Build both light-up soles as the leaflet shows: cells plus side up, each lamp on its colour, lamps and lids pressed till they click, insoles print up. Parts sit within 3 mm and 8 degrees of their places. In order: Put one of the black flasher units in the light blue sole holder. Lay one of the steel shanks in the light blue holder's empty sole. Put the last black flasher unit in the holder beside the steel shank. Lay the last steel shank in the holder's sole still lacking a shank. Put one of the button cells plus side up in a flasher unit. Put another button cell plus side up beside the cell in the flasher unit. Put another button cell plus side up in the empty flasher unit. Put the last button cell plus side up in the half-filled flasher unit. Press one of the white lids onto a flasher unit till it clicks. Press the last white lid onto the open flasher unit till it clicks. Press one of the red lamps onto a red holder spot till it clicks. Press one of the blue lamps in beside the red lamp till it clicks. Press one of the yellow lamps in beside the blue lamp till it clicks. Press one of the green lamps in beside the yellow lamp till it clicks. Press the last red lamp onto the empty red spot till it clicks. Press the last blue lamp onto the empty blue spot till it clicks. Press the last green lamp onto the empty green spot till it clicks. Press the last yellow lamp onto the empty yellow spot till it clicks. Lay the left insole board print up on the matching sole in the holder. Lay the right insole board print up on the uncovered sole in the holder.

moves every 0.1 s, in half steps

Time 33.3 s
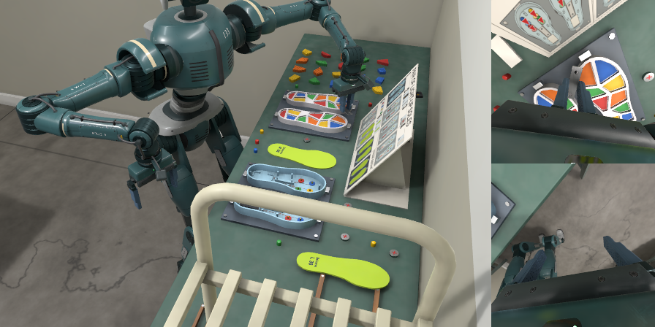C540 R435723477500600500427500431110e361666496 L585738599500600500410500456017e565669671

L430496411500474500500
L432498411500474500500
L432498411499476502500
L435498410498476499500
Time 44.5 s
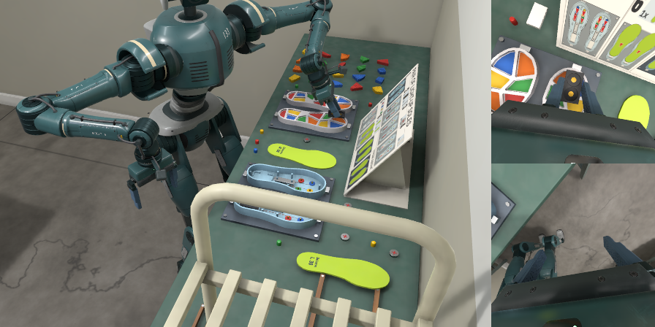C540 R435723477500600500427500431110e361666496 L576736590549586489480499402033e568671667

L420496417500504500500
L417498418499504502500
L419498419500506500500e526520360
L417498418
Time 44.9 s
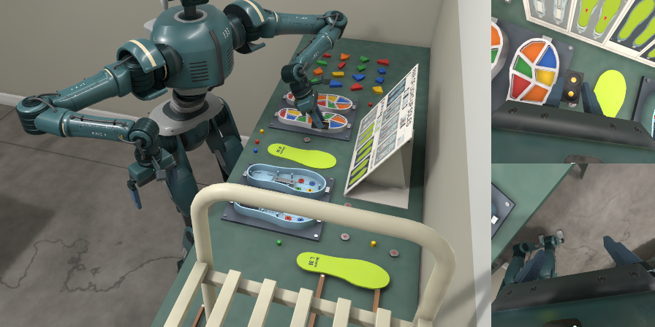C540 R435723477500600500427500431110e361666496 L559735573549586488477499403033e576675639

L418496417500504500500
L418498417499506502500
L418498417499506502500e471508364
L417498418499504502500e463476363
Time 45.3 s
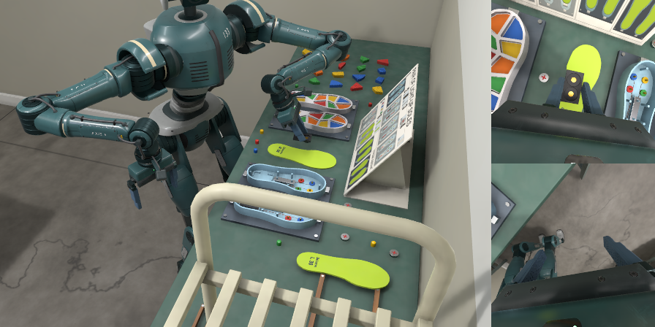C540 R435723477500600500427500431110e361666496 L542735555548587486474499403033e574680609

L417496418500504500500e454460368
L417496418500506500500e439458375
L417496418e435476393
L419498419499506502500e427494407
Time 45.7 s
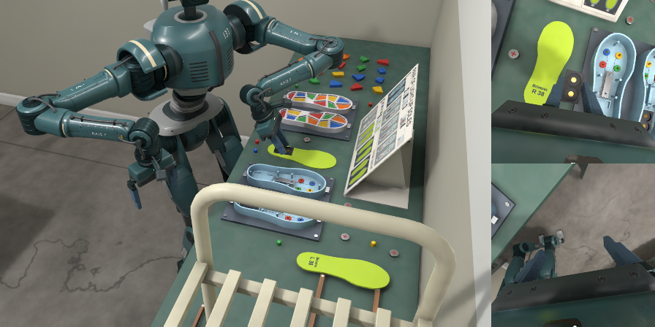C540 R435723477500600500427500431110e361666496 L525734538548586486471500404033e562672583

L419500419e427506420
L431514432497506501500
L445528446
L469524469
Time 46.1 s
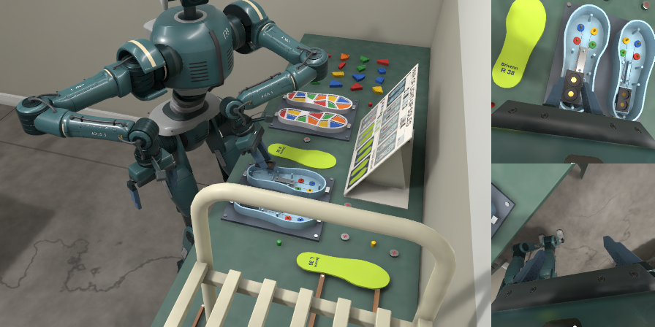C540 R435723477500600500427500431110e361666496 L510737523547587484468499405033e549675569

L489510490500502500500
hold
L502500501
L500502500
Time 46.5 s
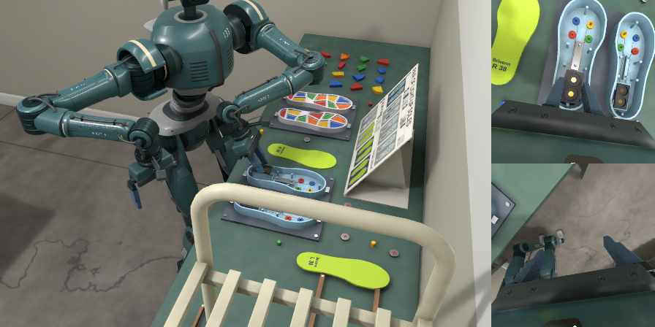C540 R435723477500600500427500431110e361666496 L509738522547587483467499405033e547676568

L500516500
L502532501
L502536501
L502530501
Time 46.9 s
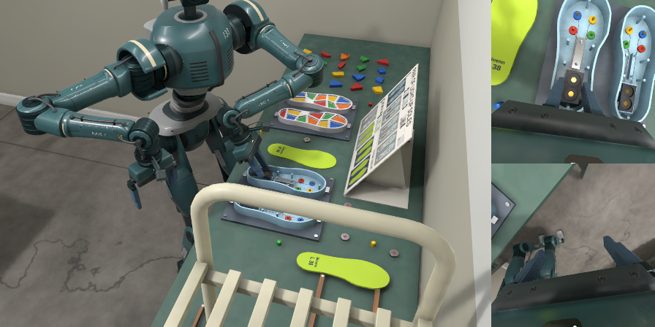C540 R435723477500600500427500431110e361666496 L509743522547587483468499405033e547679568

L500522500
L500516500
L500510500
hold
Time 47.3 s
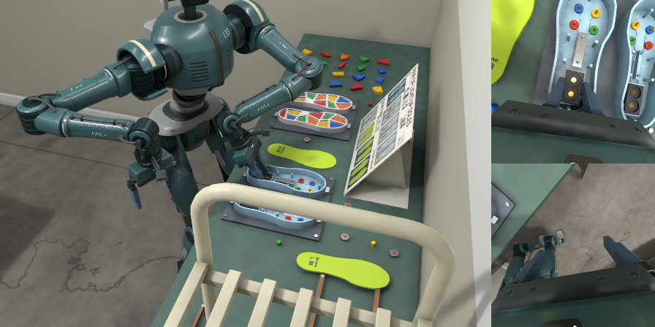C540 R435723477500600500427500431110e361666496 L509747522547587483468499405033e546681568

hold
L500500500
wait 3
L500500500500500500510
L500500500500500500508
hold
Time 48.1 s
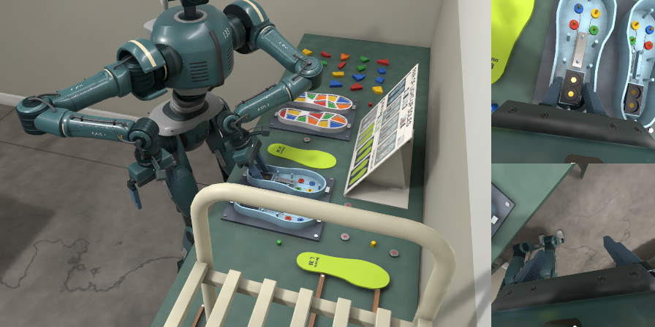C540 R435723477500600500427500431110e361666496 L509747522547587483468499405041e546681568

hold
L500494500
L500476500
L500454500
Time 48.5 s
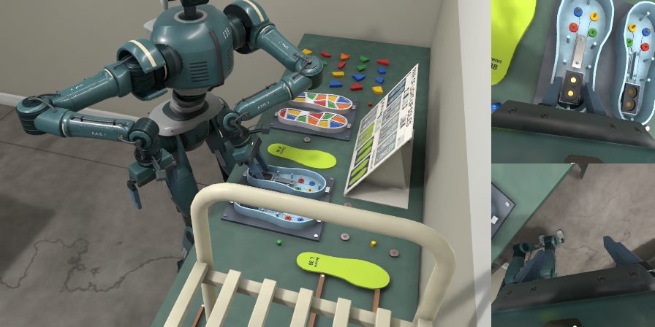C540 R435723477500600500427500431110e361666496 L509743522547587483467499405041e546680568

L500432500
L500422500e506438496
L501424498e501414492
L501438498e494418493
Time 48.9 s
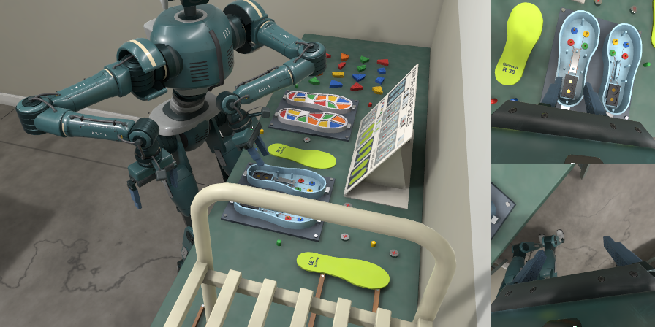C540 R435723477500600500427500431110e361666496 L509728522547587483467499405041e548668567

L500468500e498452499
L500490500500498500500
hold
hold
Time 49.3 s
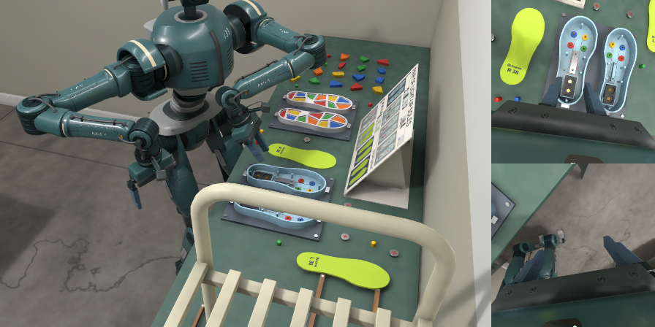C540 R435723477500600500427500431110e361666496 L509725522547587484468499405041e547662567

hold
B502497498
B505492496
B508486493
B510481491
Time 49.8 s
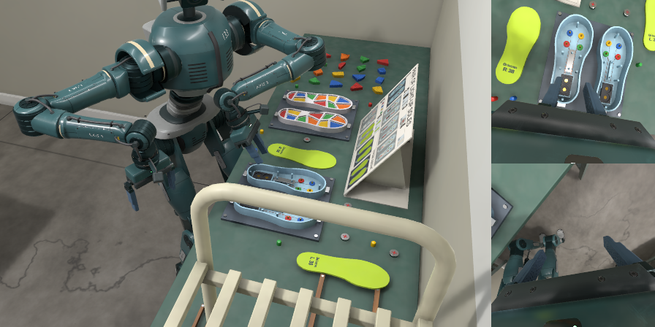C540 R432723474500600500427500432110e359666493 L507725518547587483467499406041e546662563

B513477488
B515473486
B517470484
B519466483
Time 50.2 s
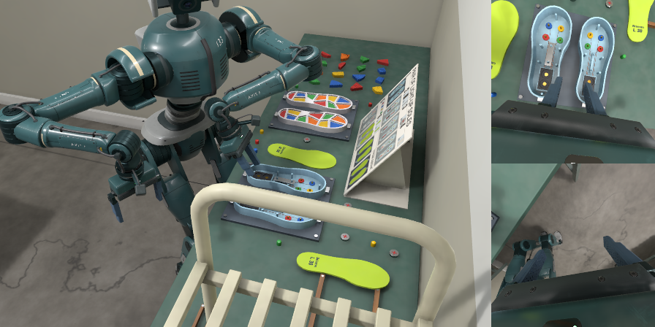C540 R424723462500600500424500435110e351666485 L500725504546587481463499407041e540662547

B520464482
B521463481
B521462480
B521462480
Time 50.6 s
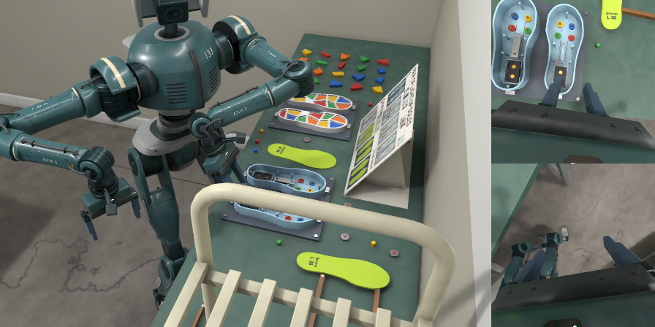C540 R410723447500600500421500439110e340666474 L489725484545587479458499409041e532662525

B521462481
B520463481
B519466482
B517469484
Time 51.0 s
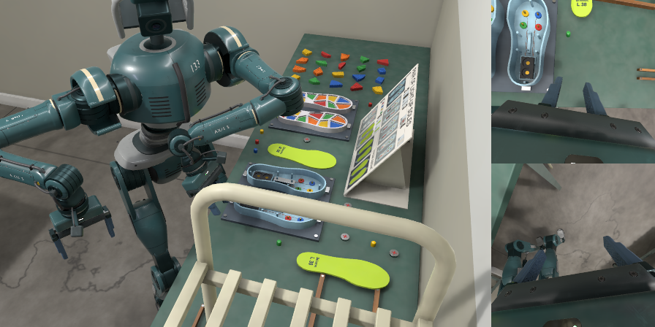C540 R396723432500600500417500444110e327666463 L477725465544587476453500412041e522662503

B516472486
B514476488
B511480490
B508485492
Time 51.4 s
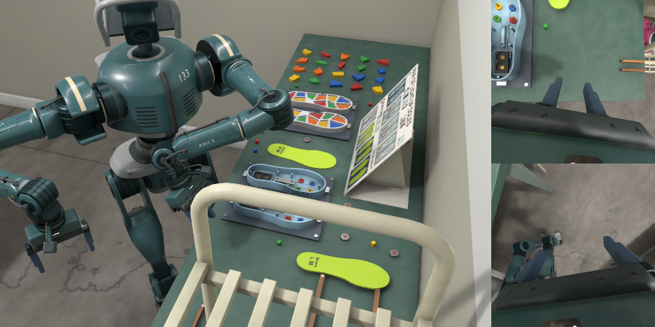C540 R387723423500600500415500447110e319666456 L469725452543587475450500413041e515662489

B506490494
B503495497
hold
hold
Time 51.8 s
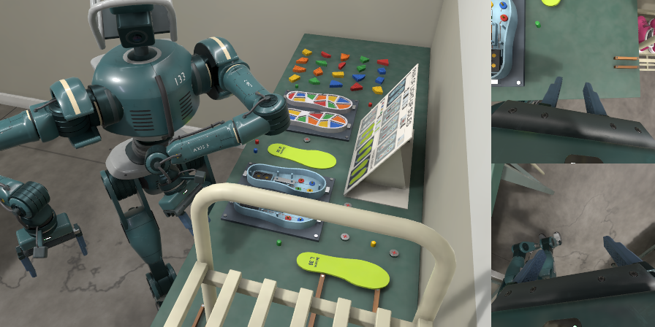C540 R384723420500600500415500448110e316666454 L466725449543587474449499414041e513662485

hold
hold
L534504506501492503489
L568510512504482506500
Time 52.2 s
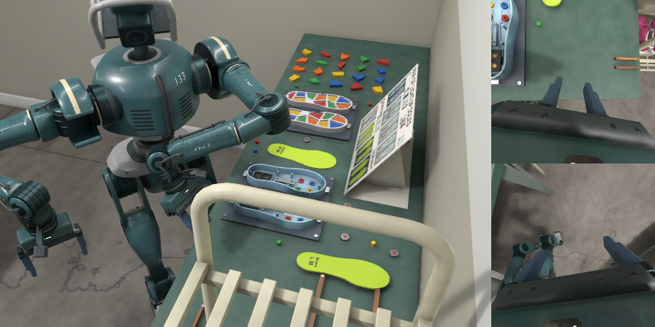C540 R384723421500600500415500448110e316666454 L468725450543587475451499413040e515662487

L590514516505476510500
L594514517505474510500
L598512519505472510500e575502557
L597512521505472510500e568500559
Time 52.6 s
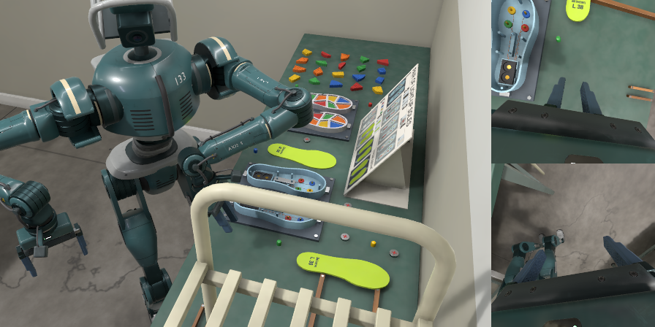C540 R384723421500600500415500448110e316666455 L488728453540591486468499405030e531664497

L598512519503472510500
L598512517503472510500
L598514517502472511500
L596512516500472511500
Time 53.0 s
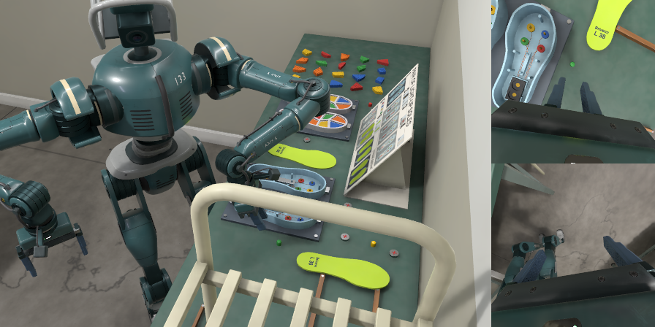C540 R384723421500600500415500448110e316666455 L509731457534594495488499401030e543666511

L596512518500474511500e541504562
L596514518500474511500e535502562
L596514516500472511500e529506560
L596514516498472510500e525504554
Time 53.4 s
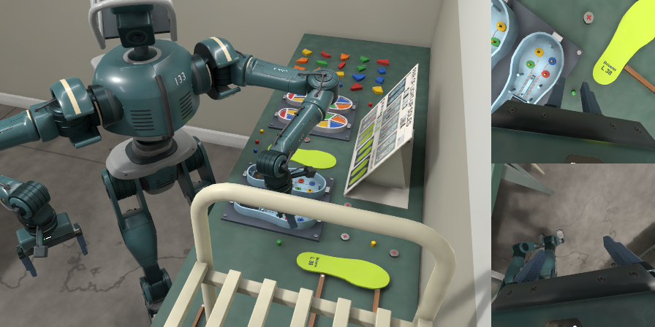C540 R384723421500600500415500448110e316666455 L529734461526596501508499400030e551667525

L596512516498472510500
L594512515498474510500
L595510514496474511500
L594512515496472511500
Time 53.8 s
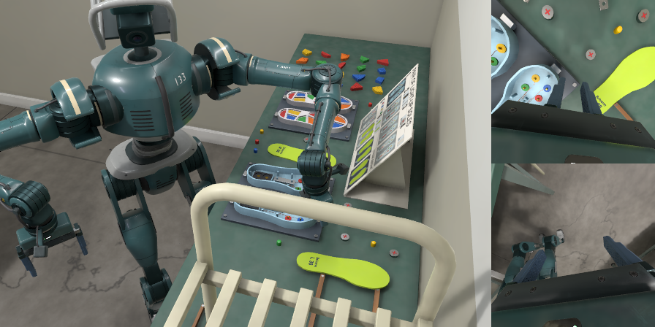C540 R384723421500600500415500448110e316667454 L549736464518598504528499404030e554669534

L596512516496472511500
L595514514495472509500
L595512514495472509500e502504511
L595512514495474509500
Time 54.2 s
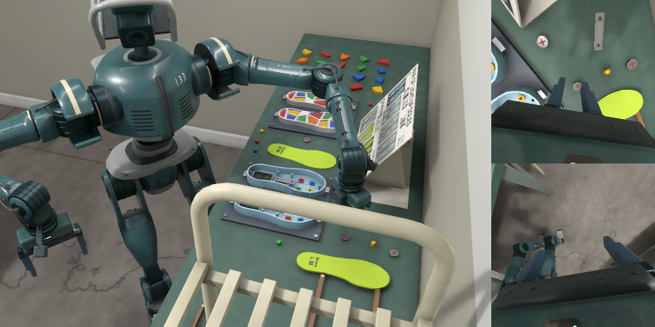C540 R384723421500600500415500448110e316666455 L570739467509600504547499412030e555671539

L597512514495474509500
L593514513493474508500
L581520511493474506500
L566526507493478506500
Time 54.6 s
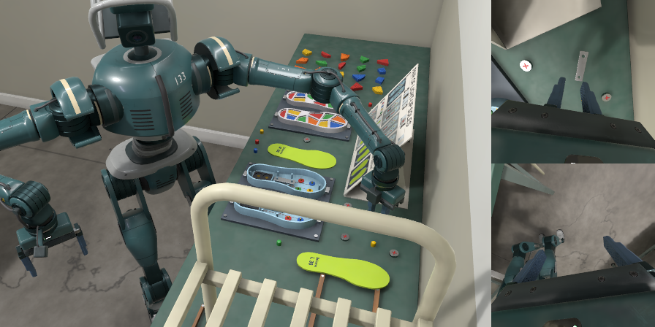C540 R384723421500600500415500448110e316666454 L589742470502600500563499423030e554674536

L539520504
L515508501498496499500
hold
hold
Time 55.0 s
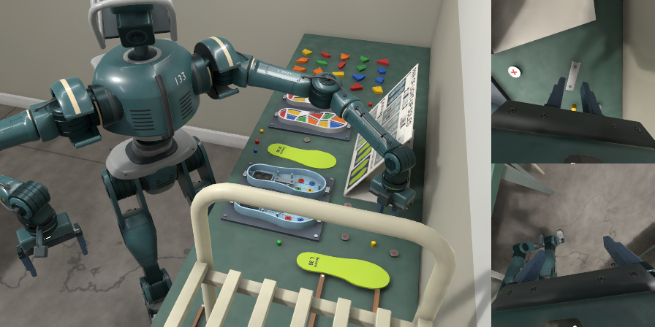C540 R384723421500600500415500448110e316666454 L594745471500600498568498426030e554676534

L500516500
L499534502502500501500
L499538502
L500530500
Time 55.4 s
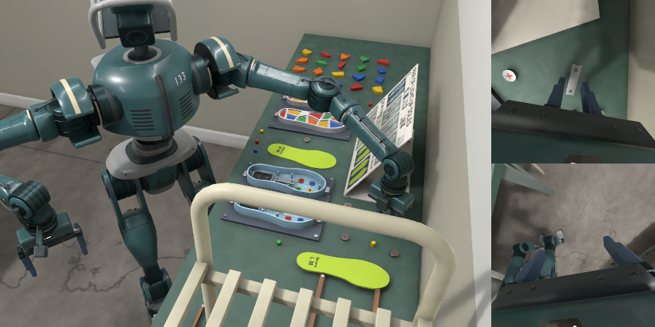C540 R384723421500600500415500448110e316666454 L594750471500600499567499426030e553679532

L500516500
hold
hold
L500500500500500500481
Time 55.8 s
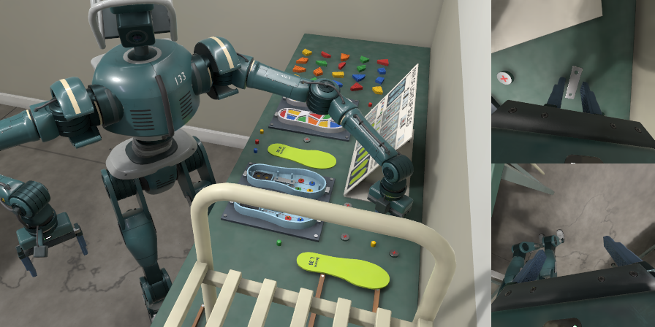C540 R384723421500600500415500448110e316666454 L594752471500600499568499426030e552680532

hold
hold
hold
hold
hold
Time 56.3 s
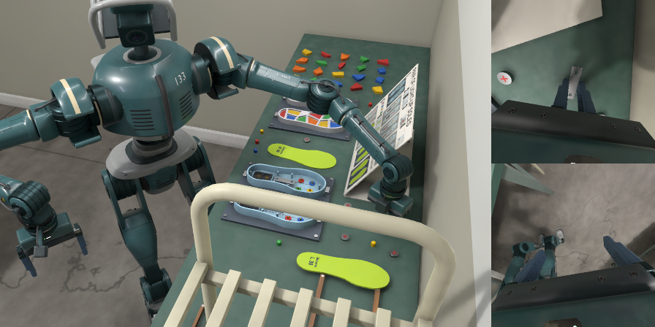C540 R384723421500600500415500448110e316666454 L594752471500600499568499426017e552680532

L487470502500510500500
L468444505500522500500e518462538
L439446514500530500500
L435468515500526500500
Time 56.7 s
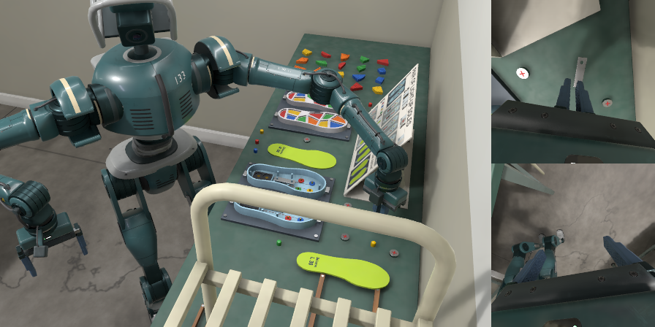C540 R384723421500600500415500448110e316665454 L587743472500600499557499418011e555674539

L461488509500514500500
hold
hold
R500500500 L523506496500490500519
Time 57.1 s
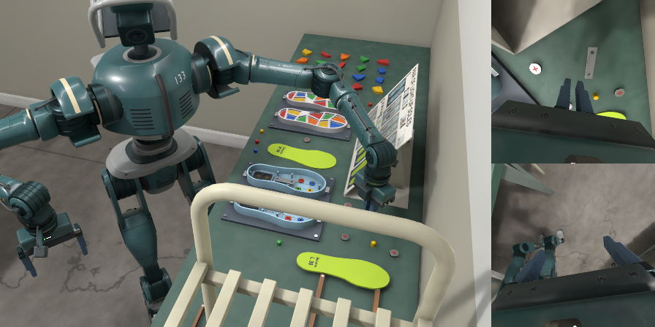C540 R384723421500600500415500448110e316665454 L582742473501600499552499415011e556673543

L543510492500480500500
L555514490499476502500
L550514491499476502500
L532508495500484500500
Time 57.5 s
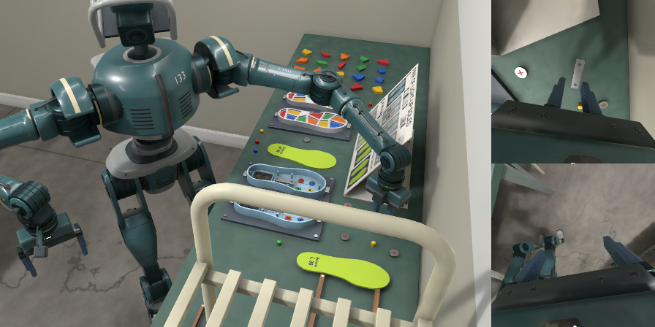C540 R384723421500600500415500448110e316665454 L592745472499600499565499424030e554675535

hold
hold
L500500500
L500504500
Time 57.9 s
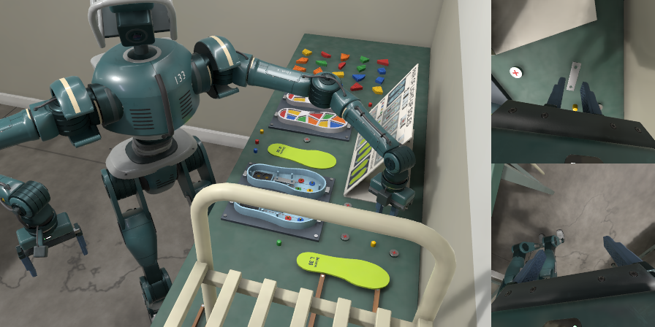C540 R384723421500600500415500448110e316665454 L594745471500600498567499426030e554676534

L500518500
L500534500
L500538500
L500532500
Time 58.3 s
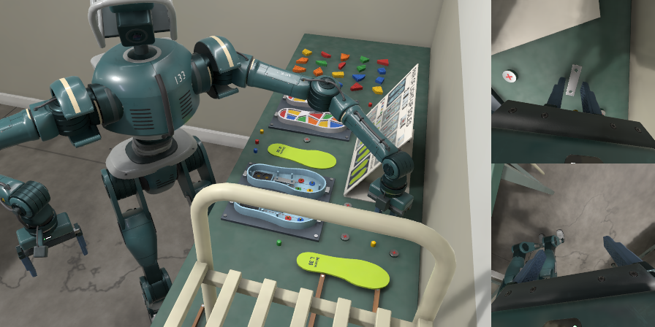C540 R384723421500600500415500448110e316665454 L594750471500600499567499426030e553678533

L500518500
hold
hold
L500502500500500500481
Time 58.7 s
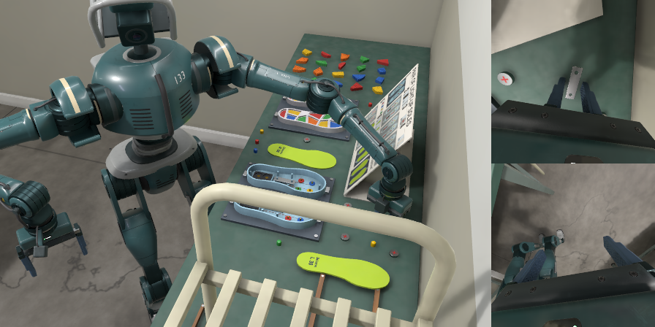C540 R384723421500600500415500448110e316665454 L594752471500600499567499426030e552680532

hold
hold
hold
hold
hold
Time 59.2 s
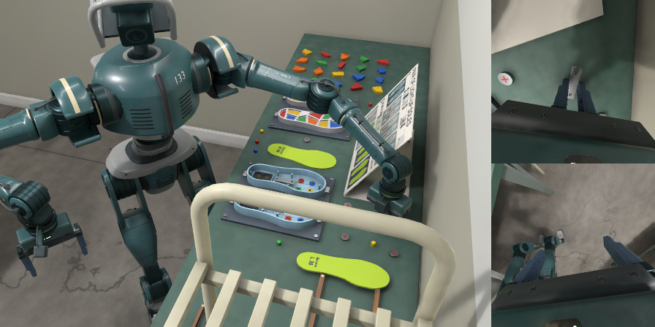C540 R384723421500600500415500448110e316665454 L593752471500600499567499426017e552680532

L489472502500510500500
L471446504500520500500
L440442512500530500500e521462559
L410460518500536500500e518468566
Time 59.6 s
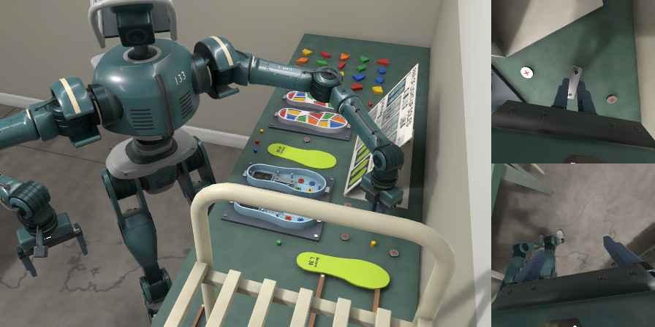C540 R384723421500600500415500448110e316666454 L584743473501600498554498416017e555675540

L396478522502538501500
L392486520501538503500
L390490521501538503500
L390490521499540502500
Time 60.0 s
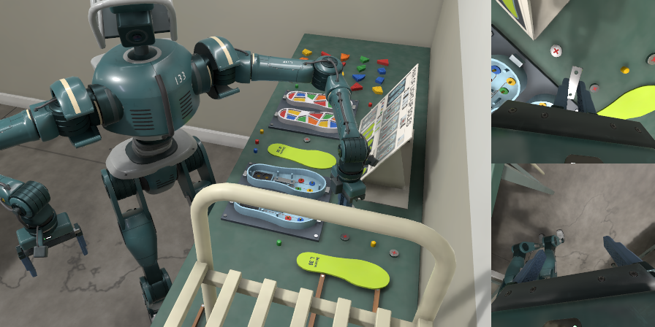C540 R384723421500600500415500448110e316666454 L562740477500600499528498404017e557672551

L390490521500540500500
L391490520502540501500
L391488520502538501500e500494500
L392488520501538503500e500490494
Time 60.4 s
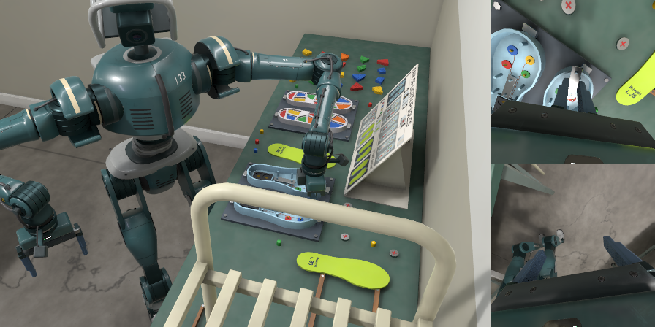C540 R384723421500600500415500448110e316666454 L539737481501600499500499400017e557671554

L392490522499540502500
L394496521499540502500
L408510518502534501500
L429524512502528501500
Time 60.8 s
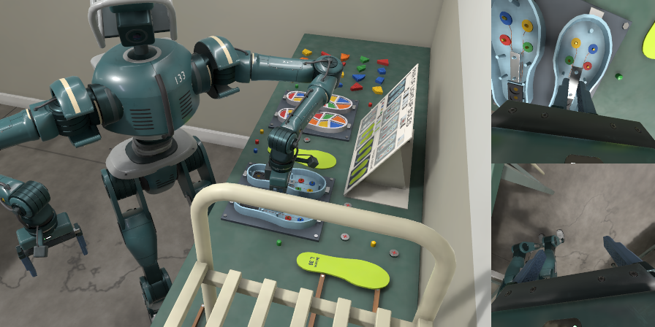C540 R384723421500600500415500448110e316666454 L518738486500600499473499404017e557671550

L461520507500518500500
hold
hold
hold
L500500500
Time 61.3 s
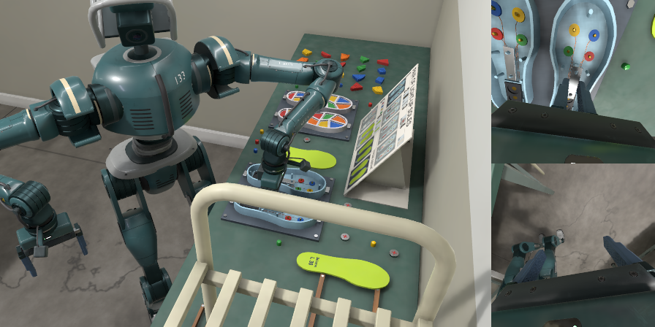C540 R384723421500600500415500448110e316666454 L515740486500600499468499405017e557673548

hold
L500508500
L500522500502502501500
L500530500
L500524500
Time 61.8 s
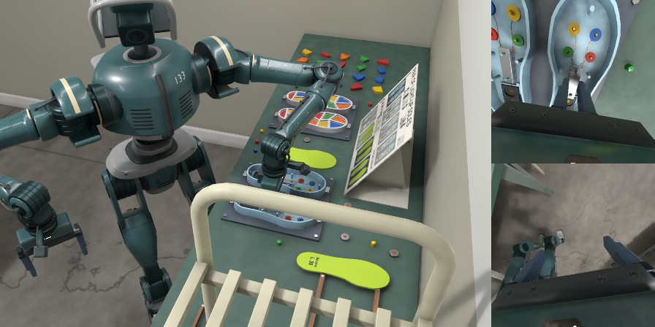C540 R384723421500600500415500448110e316666454 L515744486500600500467499406017e556674547

L500518500
L500514500
L502510501
L502504501
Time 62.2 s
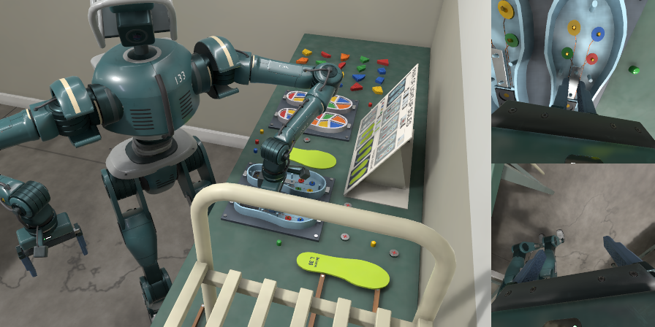C540 R384723421500600500415500448110e316666454 L515747486500600499467499406017e556676547

hold
hold
L500502500500500500510
L500502500500500500508
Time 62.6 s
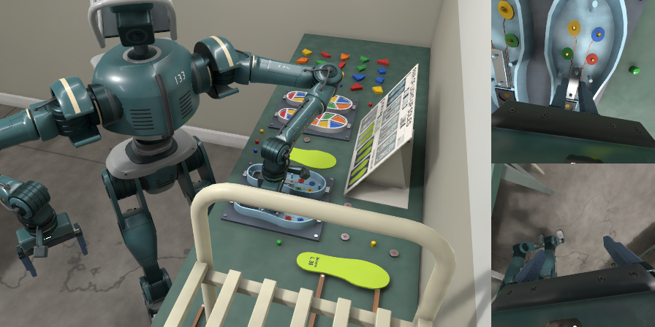C540 R384723421500600500415500448110e316666454 L515747486500600499467499406026e556676547

L500502500
hold
L503484499
L505456498
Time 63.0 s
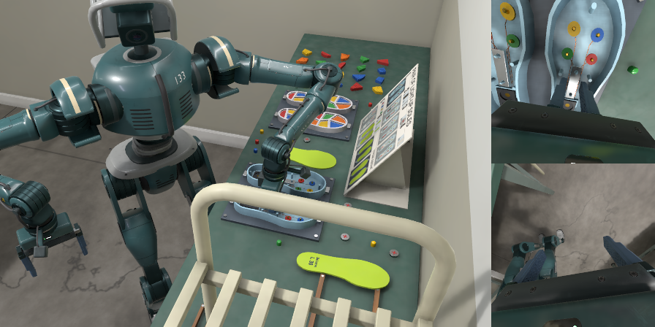C540 R384723421500600500415500448110e316666454 L515745486500600499467499406025e556675547

L524446486500504500500
L559460468500510500500e502476505
L587482455500514500511e501482498
L598498448500514500500e500492494
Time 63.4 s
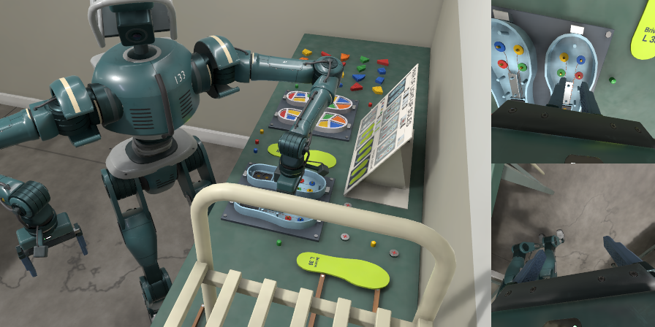C540 R384723421500600500415500448110e316665454 L529738479500600499460499408032e557671548

L598508447500514500500e498500482
L598510447498514499500e496504475
L600510447498514499500e495506468
L600512449498514499500e493504461
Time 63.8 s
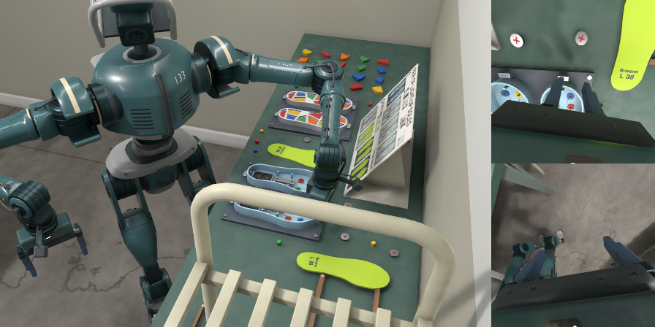C540 R384723421500600500415500448110e316665454 L550739468499600499451499413036e556671543

L592516453499514497500
L577524458499512497500
L553524471501508498500
L526514486500504500500
